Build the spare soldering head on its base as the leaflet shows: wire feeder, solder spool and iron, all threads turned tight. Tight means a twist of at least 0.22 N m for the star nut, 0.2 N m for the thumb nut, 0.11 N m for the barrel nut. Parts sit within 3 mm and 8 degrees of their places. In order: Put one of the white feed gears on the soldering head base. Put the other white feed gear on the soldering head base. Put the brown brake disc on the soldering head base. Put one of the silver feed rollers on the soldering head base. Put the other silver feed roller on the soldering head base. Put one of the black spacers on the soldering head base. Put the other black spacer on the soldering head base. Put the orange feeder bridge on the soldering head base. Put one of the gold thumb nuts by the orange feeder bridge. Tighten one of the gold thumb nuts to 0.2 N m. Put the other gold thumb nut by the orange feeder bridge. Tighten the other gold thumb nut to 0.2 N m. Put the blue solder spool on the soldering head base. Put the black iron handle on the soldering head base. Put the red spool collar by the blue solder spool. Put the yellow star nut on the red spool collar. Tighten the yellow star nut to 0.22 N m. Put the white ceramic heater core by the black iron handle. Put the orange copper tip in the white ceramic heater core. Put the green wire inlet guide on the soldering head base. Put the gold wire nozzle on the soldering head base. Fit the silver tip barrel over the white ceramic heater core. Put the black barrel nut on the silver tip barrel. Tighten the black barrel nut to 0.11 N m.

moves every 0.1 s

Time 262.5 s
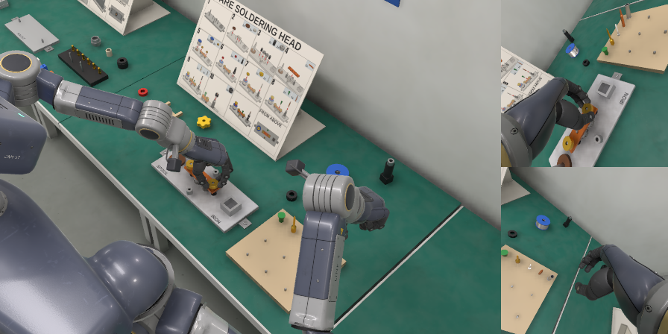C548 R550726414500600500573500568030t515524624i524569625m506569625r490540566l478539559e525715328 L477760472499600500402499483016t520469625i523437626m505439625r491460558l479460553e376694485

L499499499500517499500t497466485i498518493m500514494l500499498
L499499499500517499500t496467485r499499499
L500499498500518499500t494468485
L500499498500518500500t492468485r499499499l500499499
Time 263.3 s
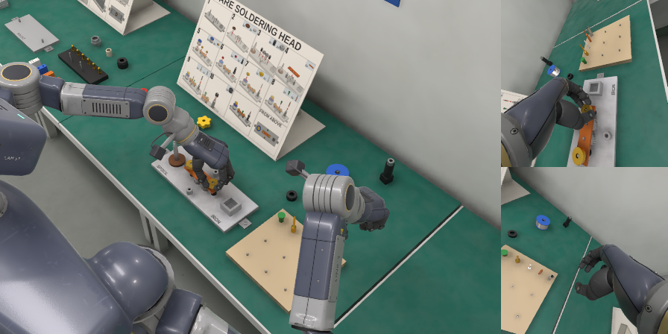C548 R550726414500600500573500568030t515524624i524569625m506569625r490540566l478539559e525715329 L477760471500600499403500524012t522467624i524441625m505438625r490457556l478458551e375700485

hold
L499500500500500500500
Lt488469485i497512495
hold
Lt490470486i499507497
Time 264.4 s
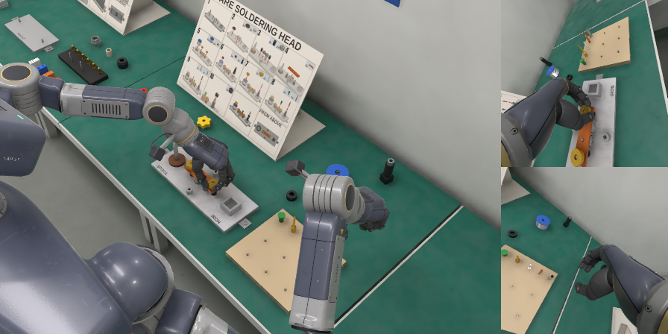C548 R550726414500600500573500568030t515524624i524569625m506569625r490540566l478539559e525715329 L477760470500600498403501524015t519470624i523443624m506436626r490457556l478458550e375700485

Lt498502500i500497500m500496500
Lt497507500i500491501m500493500r500502502l500501502
Lt496507499i500489501m500496499r500501504l500501503
Lt495506499i500488501r500502507l501502506
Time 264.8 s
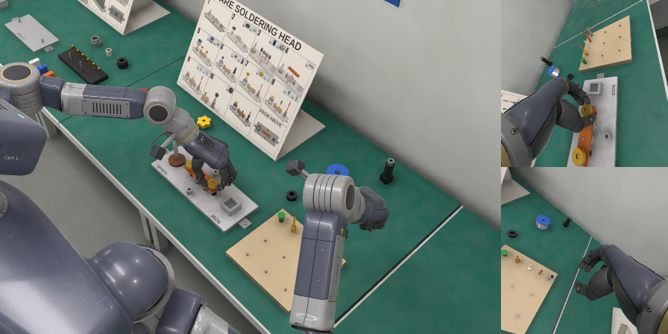C548 R550726414500600500573500568030t515524624i524569625m506569625r490540566l478539559e525715329 L477760471500600499403500524028t517475624i523435624m506430626r490458557l478459552e375700485

Lt498502500i500495501m501500500l500501503
L498499499t499499500r500500504
Lr500500502l500500502
Lr500500502
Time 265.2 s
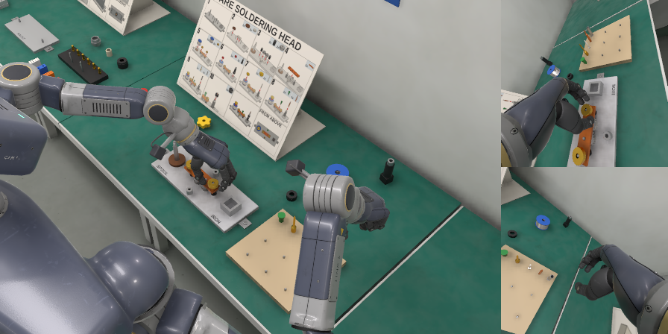C548 R550726414500600500573500568030t515524624i524569625m506569625r490540566l478539559e525715329 L477760471500600499403500524032t515477624i523430625m506430626r490459563l478460556e375700485

Lr500500502
Lr500500502l500500502
Rt500499500i500501500m500501500 Lt500501501r500501501
R499502507t500490500i500510500m500510500 L499493500r500501501
R500507518500499500500t500484500i500516500m500516500 L498482501501500500500
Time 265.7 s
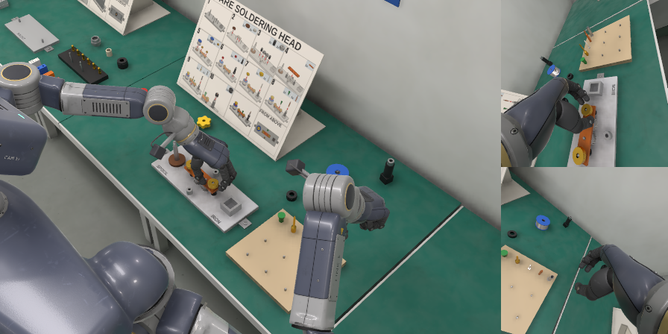C548 R550726415500600500573500568034t515522624i524571626m506571625r490540566l478539559e525715330 L477759471500600499403500524032t515477625i523430625m507430626r490460566l478460559e375700485

R500513533500497500500 L489477506501496500500l501501501
R501518546500496500500 L477478512500490500500e476480503
R501521553500496499500 L465480518500484500500
R501521555501496499500e506501541 L456482522500481500500
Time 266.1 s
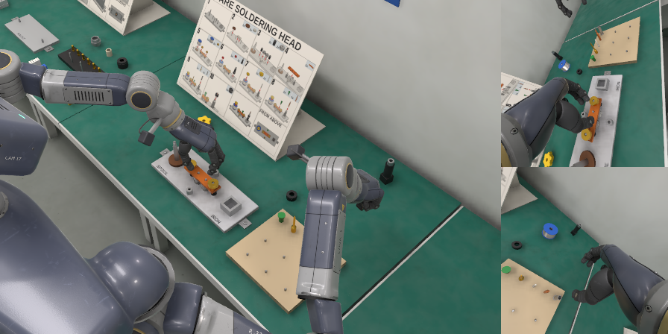C548 R551735434499600499570501572062t515509624i524585625m506585625r490540566l478539559e528716344 L468749476500600500400500509032t515477625i523430625m507430626r490460566l479461560e365691486

R501521555501496499500e504499543 L451484525500479500500
R502522555501496499500e501499545 L448485526500477500500
R502522555501496499500e498499546 L446485526500475500500
R502522555501496499500e495499547 L446486527499475501500e453490481
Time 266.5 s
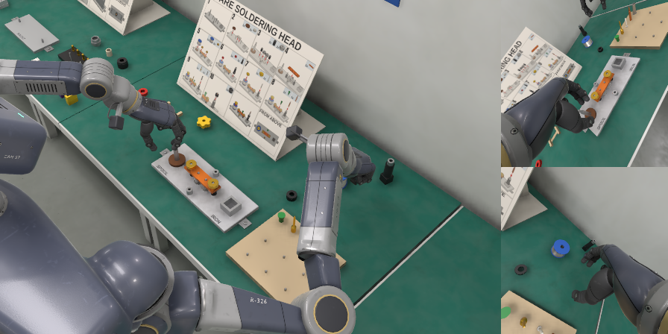C548 R552745459499600499565501576062t515508624i524585625m506585625r490540566l478539559e529715363 L445742488500600500404501474032t515477625i523430625m507430626r490460566l479461560e341682480

R502522552501496499500e491499547 L447486527499476501500e457500479
R503521548501497499500e488499544 L447486527500476501500e460496476
R502520538501498499500e488499537 L446485527500476501500e464488473
R501518527501498499500 L447485527500476500500e468491473
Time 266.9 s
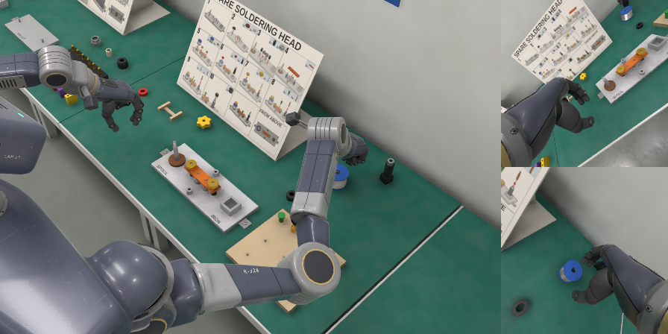C548 R552755480500600499561501579062t515508624i524585625m506585625r490540566l478539559e524715382 L421736500500600500420500440032t515477625i523430625m507430626r490460566l479461560e323679468

R501511515 L447485527500476500500e472504476
R501504504 L447485526500476501500e477504478
L448486526500476501500e481495478
L449486526500476501500e486490480
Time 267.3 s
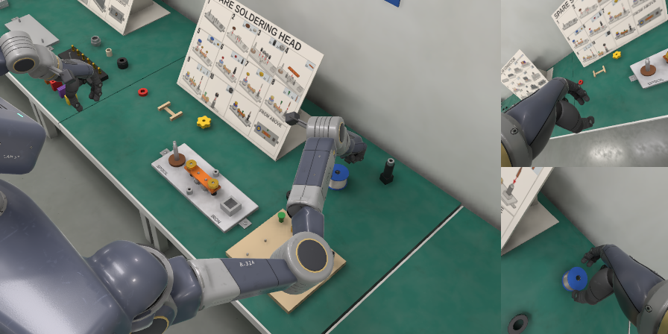C548 R553758484500600499560500580062t515508624i524585625m506585625r490540566l478539559e522715386 L397730512500600500448500415032t515477625i523430625m507430626r490460566l479461560e311679456

R500499499 L456487522500479501500e490493485
L468490516500485500500e494495490
L481495510501492500500e498495495
L493498503501497501500e501497500
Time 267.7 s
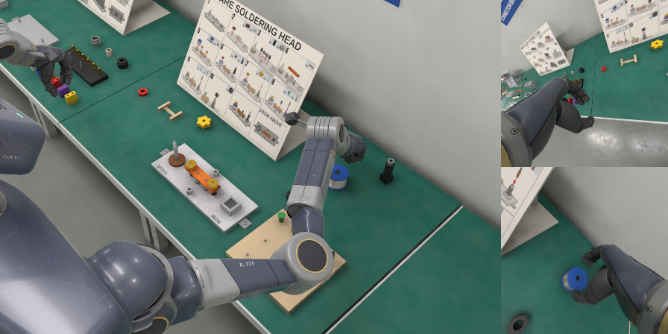C548 R553758484500600500560500580062t515508624i524585625m506585625r490540566l478539559e522715386 L382726520500600500470500405032t515477625i523430625m507430626r490460566l479461560e307676450

hold
hold
L500499499500500500500
hold
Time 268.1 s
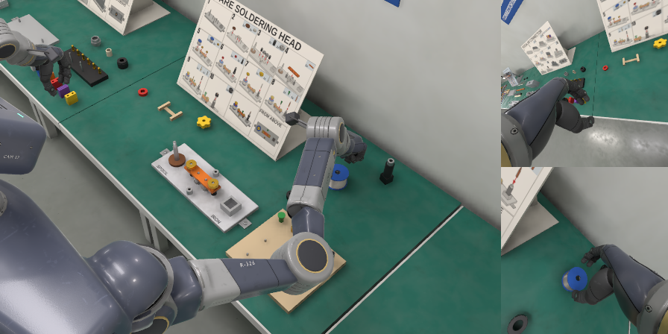C548 R553758484500600500560500580062t515508624i524585625m506585625r490540566l478539559e522715386 L382726520500600500471500404032t515477625i523430625m507430626r490460566l479461560e308676451

R500501499
R501508498
R501515497
R501517497
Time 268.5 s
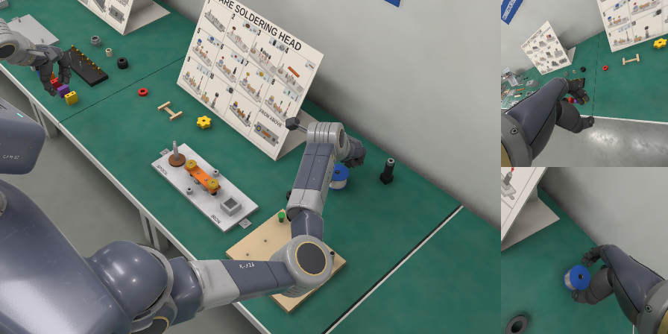C548 R553763484500600500560500580062t515508624i524585625m506585625r490540566l478539559e522717385 L382726520500600500471500404032t515477625i523430625m507430626r490460566l479461560e308676451

R501515498
R500508499
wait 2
Rt500502500i500499500m500499500
Rt500506500i500495500m500495500
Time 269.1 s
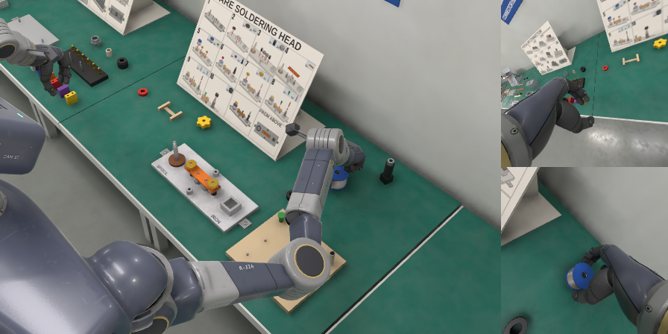C548 R553766484500600500560500580062t515508624i524585625m506585625r490540566l478539559e521719385 L382726520500600500470500404032t515477625i523430625m507430626r490460566l479461560e308676451

Rt500506500
Rt500505500i500495500m500495500
Rt500504500i500495500m500495500
Rt500504500i500495500m500495500
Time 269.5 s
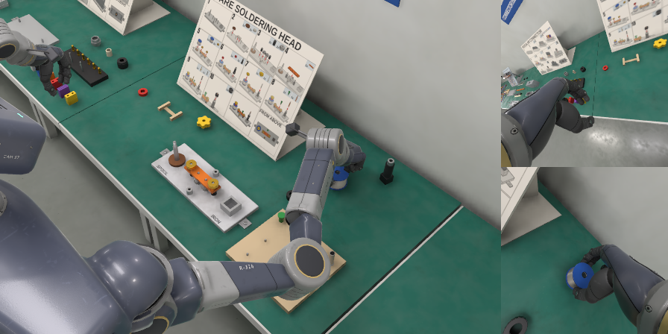C548 R553766484500600500560500580050t515514624i524579625m506579625r490540566l478539559e521719385 L382726520500600500470500404032t515477625i523430625m507430626r490460566l479461560e308676451

Rt500504500i500495500m500495500
Rt500499500i500495500m500495500
Rt500503500i499498500m500498500
Rt501512499i499495499m500495499r500500498l501500498
Rt501521496i499492498m500493497r500500497
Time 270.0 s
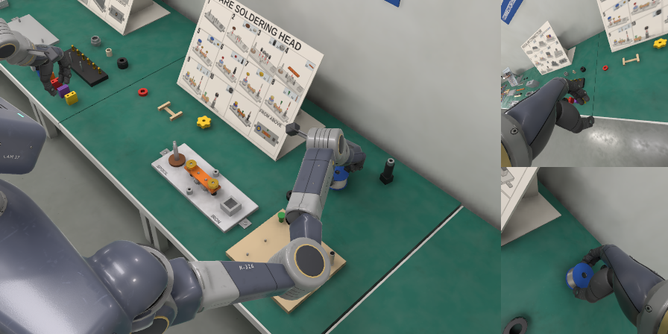C548 R553766484500600500560500580044t515516624i524575625m506575626r490540565l479539559e521719385 L382726520500600500470500404032t515477625i523430625m507430626r490460566l479461560e308676451

Rt501521496i499491498m500491497l501501497
Rt501521496i499489498m500489497r500500497
Ri499488498r500500497l501501498
Rl500500498
Rr500500497l500500498
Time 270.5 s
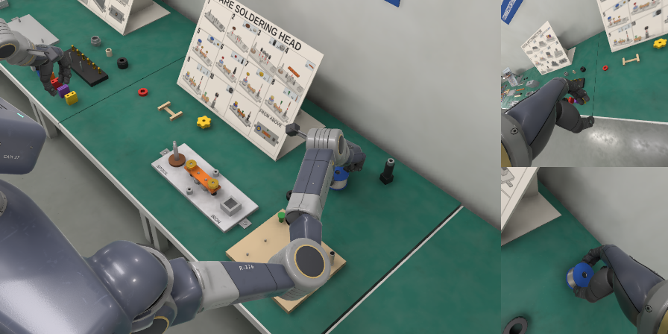C548 R553766484500600500560500580043t515517624i524575625m506575625r490540561l479540555e521719385 L382726520500600500470500404032t515477625i523430625m507430626r490460566l479461560e308676451

R499495499
R497488499i498489498r500501497l500501498
R490482501501500501500
R480480502
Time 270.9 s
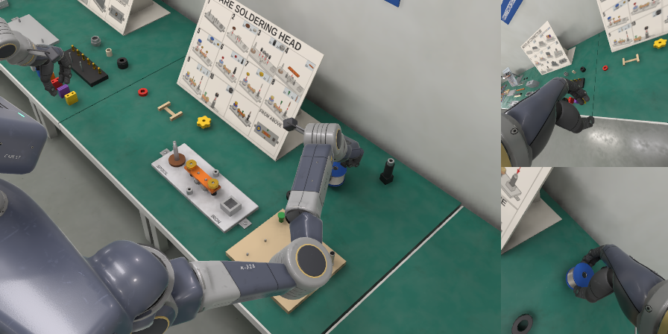C548 R550761484499600500560500580043t515518624i524575625m506575625r490541558l479541553e522718385 L382726520500600500470500404032t515477625i523430625m507430626r490460566l479461560e308676451

R468479504r500501498l500501498
R458480506e500493506
R449482508e498493510
R444484508r499501499e495494514
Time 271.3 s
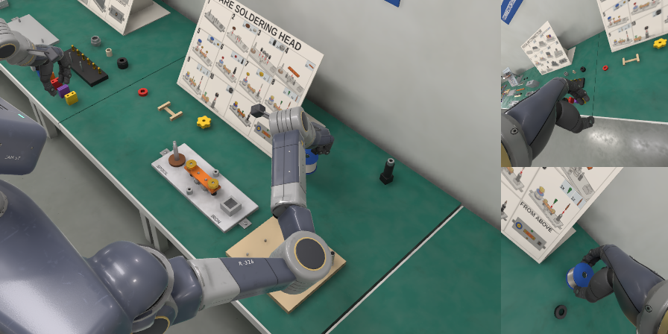C548 R530754487500600501560500580043t515518624i524575625m506575625r490542556l478542551e522716387 L382726520500600500470500404032t515477625i523430625m507430626r490460566l479461560e308676451

R440484508
R439483508
R439484509
R439484509e484491527
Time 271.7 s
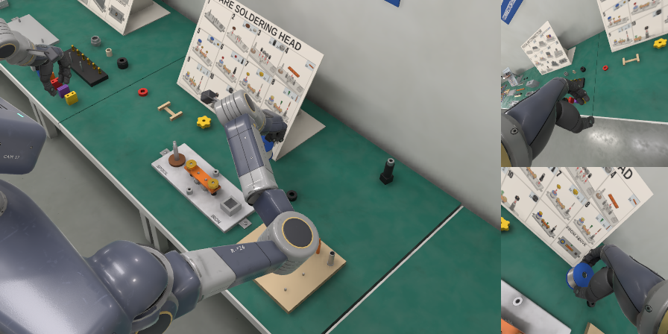C548 R503747491500600501560500580043t515518624i524575625m506575625r490542556l478542551e517714396 L382726520500600500470500404032t515477625i523430625m507430626r490460566l479461560e308676451

R439484508e481488530
R440484508e477489531
R440484508e473489531
R440484508500499500500e469488531
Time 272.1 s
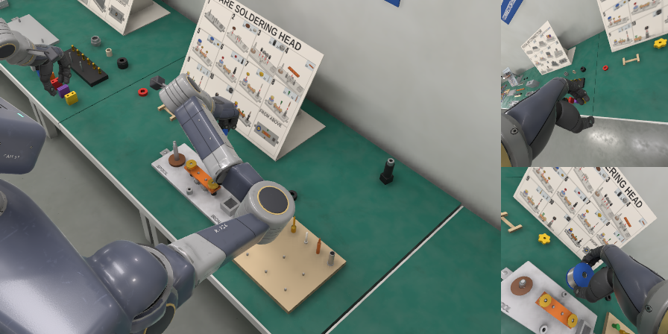C548 R475741495500600501560500580043t515518624i524575625m506575625r490542556l478542551e507709409 L382726520500600500471500404032t515477625i523430625m507430626r490460566l479461560e308676451

R443488508e467489529
R447493507e466494525
R458502505e471497519
R472512503
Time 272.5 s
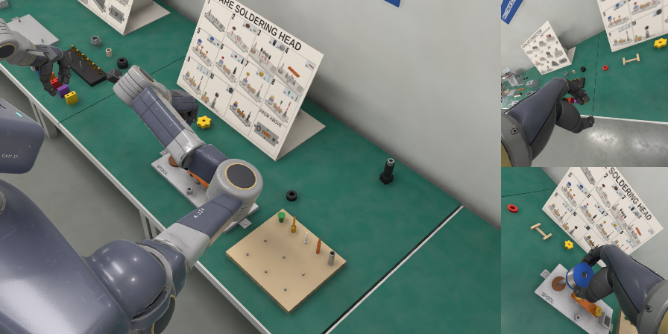C548 R454741498500600500560500580043t515518624i524575625m506575625r490542556l478542551e492706420 L381726520500600500471500404032t515477625i523430625m507430626r490460566l479461560e308676451

R487512501
hold
R500499498
hold
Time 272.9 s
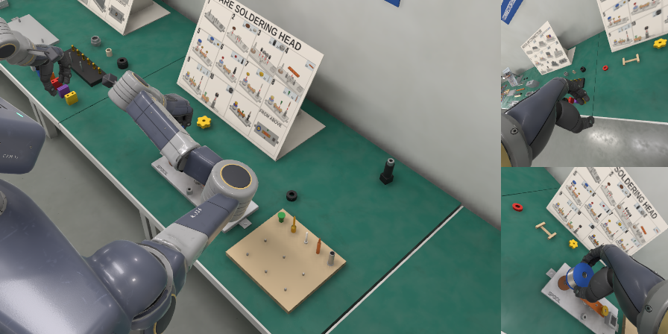C548 R452743499500600500560500580043t515518624i524575625m506575625r490542556l478542551e490708421 L382726520500600500470500404032t515477625i523430625m507430626r490460566l479461560e308676451

hold
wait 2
R501497498
hold
hold
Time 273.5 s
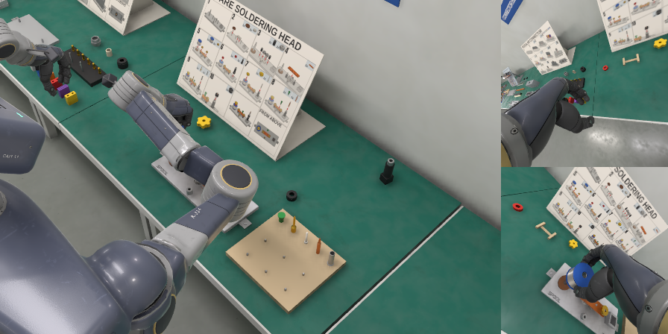C548 R452743498500600500560500580043t515518624i524575625m506575625r490542556l478542551e490708421 L382726520500600500470500404032t515477625i523430625m507430626r490460566l479461560e308676451

hold
R501499499
R501500498500500501500
R501502498
R501503498500500501500
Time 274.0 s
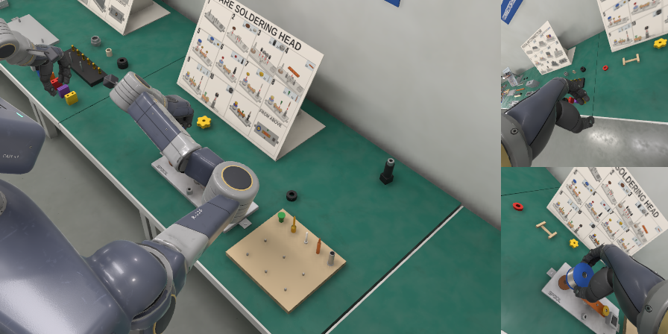C548 R452744498499600500560501580043t515518624i524575625m506575625r490542556l478542551e491708420 L382726520500600500470500404032t515477625i523430625m507430626r490460566l479461560e308676451

R501503498
R500503498
R500504499
R500504499
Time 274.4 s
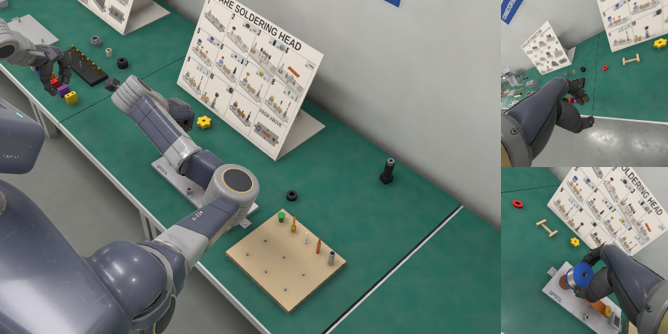C548 R452747498498600500560501580043t515518624i524575625m506575625r490542556l478542551e491710420 L382726520500600500470500404032t515477625i523430625m507430626r490460566l479461560e308676451

R500503498
R500503498
R500503499
R500503499
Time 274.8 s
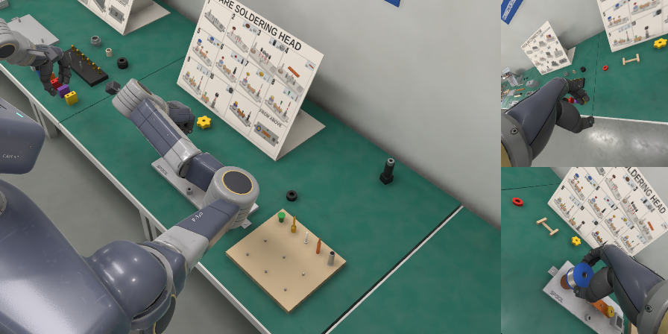C548 R452749498498600500560501580043t515518624i524575625m506575625r490542556l478542551e491711420 L382726520500600500470500404032t515477625i523430625m507430626r490460566l479461560e308676451

R500503498
R501504498
R501504498
R500503499
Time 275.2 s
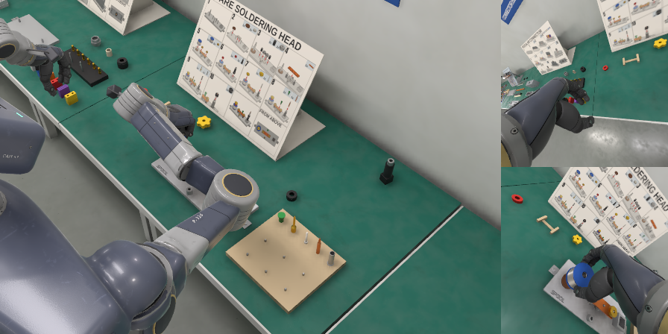C548 R452752498498600500560501580043t515518624i524575625m506575625r490542556l478542551e491713419 L382726520500600500470500404032t515477625i523430625m507430626r490460566l479461560e308676451

R500503499
R500503498
R500503498
R500504499
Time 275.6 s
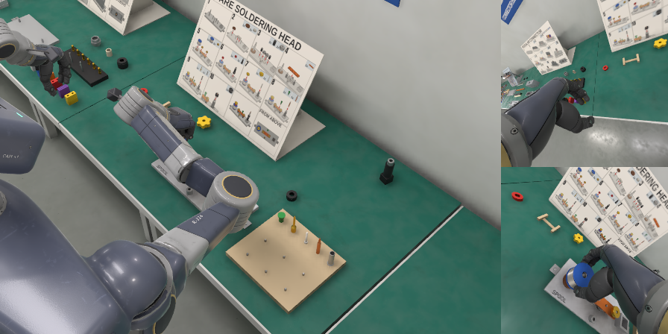C548 R452754498498600500560501580043t515518624i524575625m506575625r490542556l478542551e491714419 L382726520500600500470500404032t515477625i523430625m507430626r490460566l479461560e308676451

R500504499
R500503498
R500503498
R501503498t501520496i499490499r500501500
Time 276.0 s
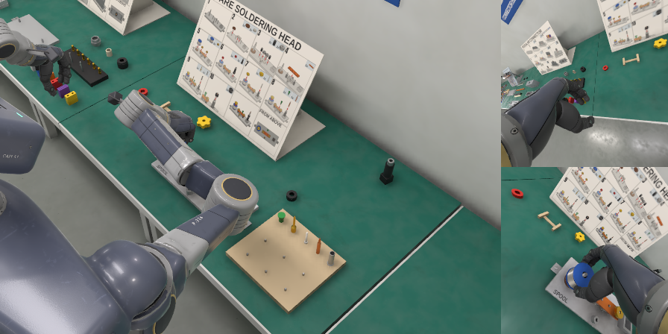C548 R452757498498600500560501580043t515518624i524575625m506575625r490542556l478542551e490715419 L382726520500600500470500404032t515477625i523430625m507430626r490460566l479461560e308676451

R501503499e500499500
R500504499e500499500
R500504498
R501504498
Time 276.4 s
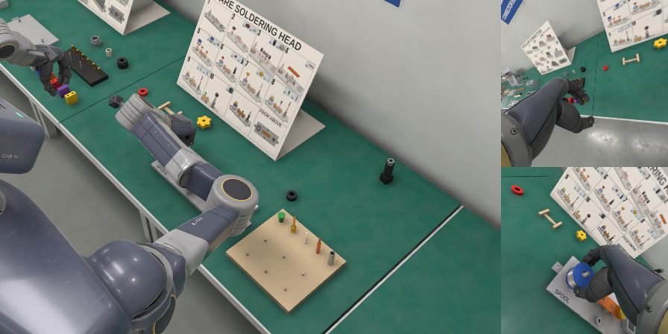C548 R452759498498600500560501580043t515518624i524575626m506575625r490543556l478542551e490716418 L382726520500600500470500404032t515477625i523430625m507430626r490460566l479461560e308676451

R501503499
R500503499
R500502498
hold
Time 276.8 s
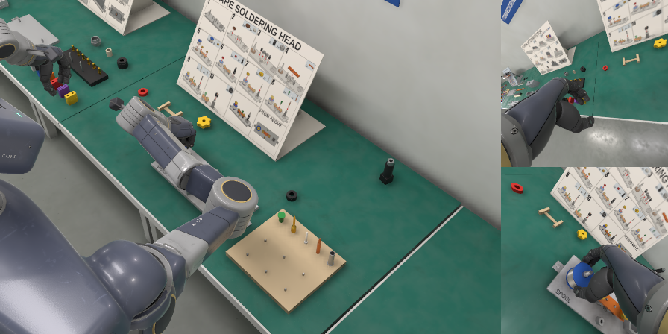C548 R452761498498600500560501580043t515518624i524575626m506575625r490543556l478542551e490717418 L382726520500600500470500404032t515477625i523430625m507430626r490460566l479461560e308676451

hold
Rt501519496i499490498
R501501499t500509499i500495499m500495499
Rt500499500i500501500m500501500
Rt500499500i500502500m500502500
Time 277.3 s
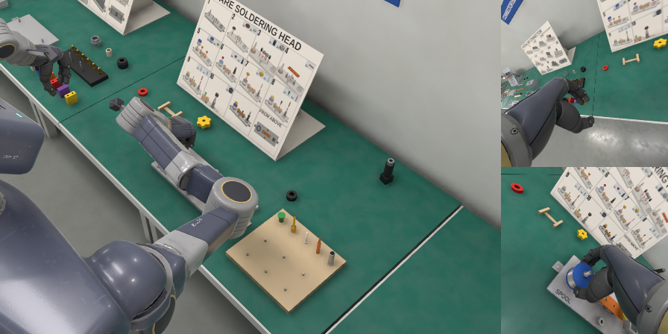C548 R452761498498600500560501580045t515515624i524576626m506576625r490543556l478542551e490717418 L382726520500600500470500404032t515477625i523430625m507430626r490460566l479461560e308676451

Rt500498500i500503500m500503500
Rt500497500i500504500m500504500
R500497499t500492500i500510500m500508500r500499502l500499502
R500486499t500492500i499508500m500507500r500497504l501498503
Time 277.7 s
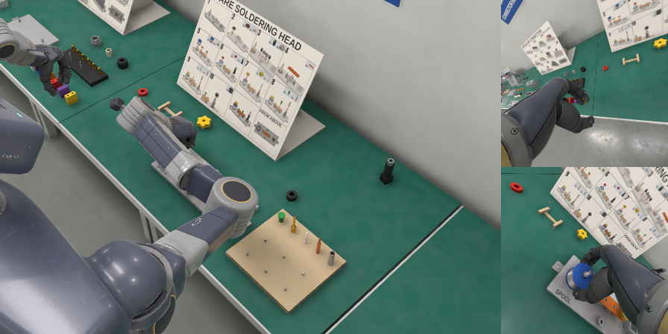C548 R452760498498600500560501580057t515510624i524583626m506582625r490542557l478541552e490717418 L382726520500600500470500404032t515477625i523430625m507430626r490460566l479461560e308676451

R500475498t500496500r500498506l501498505
R500472498r500499504l500499503
R500475498r500500502e500487504
R499485499r500500502l500500502e500490503
